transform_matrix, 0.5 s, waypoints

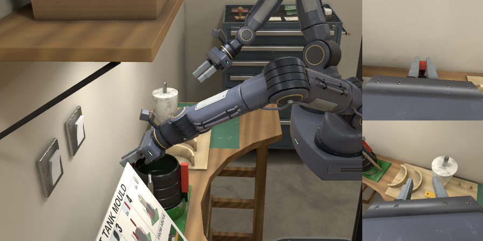R 502 -189 1053, 76 30 -57, 37 -93 0, 45. L 707 268 975, 82 -6 -57, -7 -100 0, 14. Base. Camera 464 1363 1662, 6 -89 -45, -100 -5 -3
right matrix: 0.532 0.368 0.762 0.502 0.210 -0.930 0.303 -0.189 0.820 -0.002 -0.572 1.053; gripper: 0.045
left matrix: 0.573 -0.067 0.817 0.707 -0.035 -0.998 -0.057 0.268 0.819 0.004 -0.574 0.975; gripper: 0.014
base: 0.000 0.000 0.000

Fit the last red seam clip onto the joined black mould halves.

right matrix: 0.532 0.368 0.762 0.502 0.209 -0.930 0.303 -0.189 0.820 -0.002 -0.572 1.053
left matrix: 0.573 -0.067 0.817 0.707 -0.034 -0.998 -0.058 0.268 0.819 0.005 -0.574 0.963; gripper: 0.000
base: 0.000 0.000 0.001
